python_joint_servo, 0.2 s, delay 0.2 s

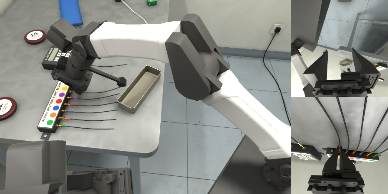R joints 13 60 48 40 81 -19, 634 -159 19, 46 26 -85, -55 83 -5, 5. L joints 41 6 110 42 66 -2, 272 23 119, -1 -54 -84, 74 56 -37, 75. Camera 201 34 559, 39 -46 -80, -76 -65 1
right.servo_j([0.222, 1.053, 0.842, 0.705, 1.421, -0.337])
right.gripper.move(0.005)
left.servo_j([0.720, 0.112, 1.912, 0.730, 1.147, -0.039])
left.gripper.move(0.075)

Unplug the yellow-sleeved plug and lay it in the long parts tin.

right.servo_j([0.191, 1.029, 0.845, 0.823, 1.459, -0.339])
right.gripper.move(0.000)
